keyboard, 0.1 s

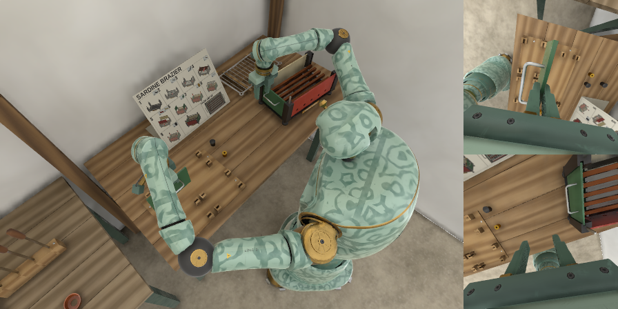R 94 843 810, 0 100 0, 79 0 61, 44. L -238 808 383, -1 100 1, -72 -2 70, 6. Base. Camera 1912, -3 85 52, 100 4 0

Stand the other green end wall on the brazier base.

L> x6 B 2 -1 -0.9
